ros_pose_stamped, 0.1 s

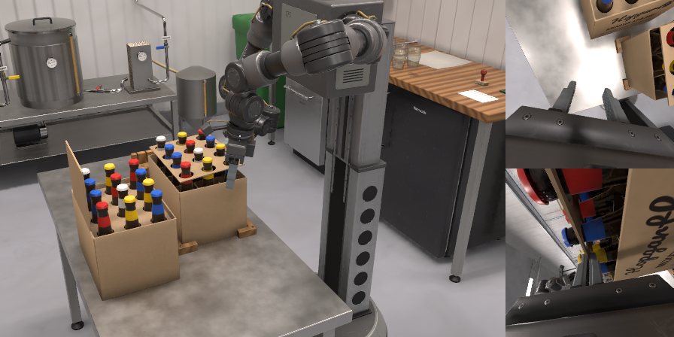R 358 -62 244, 84 54 -5, -6 0 -100, 2. L 478 287 317, 15 -8 -98, -46 -89 0, 50. Base. Camera 980 1502 988, -38 -81 -44, -91 42 0
right_pose: {position: {x: 0.3577, y: -0.0621, z: 0.2438}, orientation: {x: -0.631, y: 0.357, z: -0.319, w: 0.610}}
right_gripper: {position: 0.0022}
left_pose: {position: {x: 0.4778, y: 0.2871, z: 0.3168}, orientation: {x: 0.967, y: -0.238, z: 0.084, w: 0.022}}
left_gripper: {position: 0.0501}
base: {forward: 0.0000, left: 0.0000, turn_left: 0.000}

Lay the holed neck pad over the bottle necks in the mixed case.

right_pose: {position: {x: 0.3591, y: -0.0628, z: 0.2285}, orientation: {x: -0.645, y: 0.380, z: -0.295, w: 0.594}}
right_gripper: {position: 0.0001}
left_pose: {position: {x: 0.4777, y: 0.2870, z: 0.3169}, orientation: {x: 0.967, y: -0.238, z: 0.084, w: 0.021}}
